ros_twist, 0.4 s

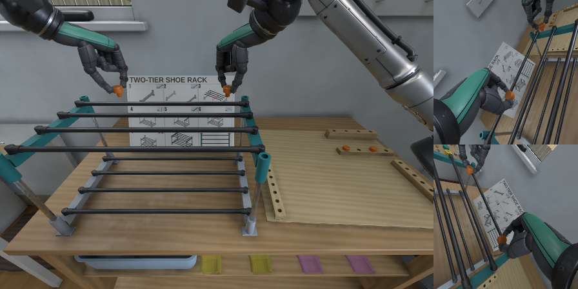R 599 -28 325, 8 6 -99, 76 64 10, 8, tips 15 31 124, 16 63 125, 7 44 63, -10 42 56, -22 41 51. L 601 244 325, 8 -8 -99, -76 64 -11, 10, tips 15 -29 124, 15 -62 126, 7 -45 63, -10 -43 57, -22 -42 52. Base. Head 0 27. Camera 167 1 470, 80 0 -60, 0 -100 0

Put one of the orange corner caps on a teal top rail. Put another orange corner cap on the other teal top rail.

right_twist: {linear: {x: 0.000, y: 0.001, z: 0.000}, angular: {x: 0.00, y: 0.00, z: 0.00}}
right_gripper: {position: 0.000}
right_thumb: {thumb_x: -0.002, thumb_y: -0.003, thumb_z: 0.000}
right_index: {index_x: -0.001, index_y: -0.002, index_z: -0.002}
right_middle: {middle_x: 0.000, middle_y: 0.002, middle_z: -0.002}
right_ring: {ring_x: 0.000, ring_y: 0.003, ring_z: 0.000}
right_little: {little_x: 0.000, little_y: 0.000, little_z: 0.000}
left_twist: {linear: {x: 0.000, y: 0.000, z: 0.000}, angular: {x: 0.00, y: 0.00, z: 0.00}}
left_gripper: {position: 0.000}
left_thumb: {thumb_x: 0.000, thumb_y: 0.000, thumb_z: 0.000}
left_index: {index_x: 0.000, index_y: 0.000, index_z: 0.000}
left_middle: {middle_x: 0.000, middle_y: 0.000, middle_z: 0.000}
left_ring: {ring_x: 0.000, ring_y: 0.000, ring_z: 0.000}
left_little: {little_x: 0.000, little_y: 0.000, little_z: 0.000}
cmd_vel: {linear: {x: -0.004, y: 0.201}, angular: {z: 0.001}}
head: {pan: 0.00, tilt: 0.00}
